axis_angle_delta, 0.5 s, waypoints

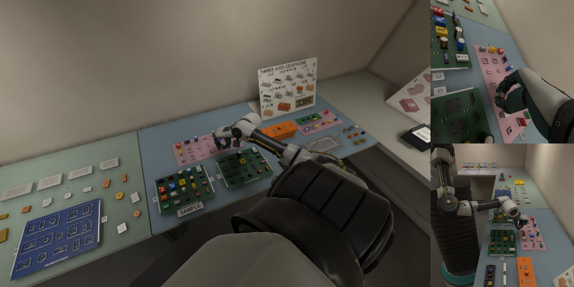R 406 -414 74, 3 1 -100, 91 42 3, 10, tips 15 32 124, 24 57 126, 7 58 125, -10 42 56, -22 41 51. Base. Head -41 52. Camera 46 -56 737, 47 -41 -78, -66 -75 0

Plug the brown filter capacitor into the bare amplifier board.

position: -3.7 -2.2 1.5; rotation: 0.01 -0.01 -1.00 38.9; gripper: 0.0; thumb: 0.1 1.0 -0.3; index: -0.1 -0.5 -0.2; middle: 0.0 -0.4 -0.2; ring: 0.0 0.1 -0.1; little: 0.0 0.0 0.0
base: 0.0 0.0 0.0
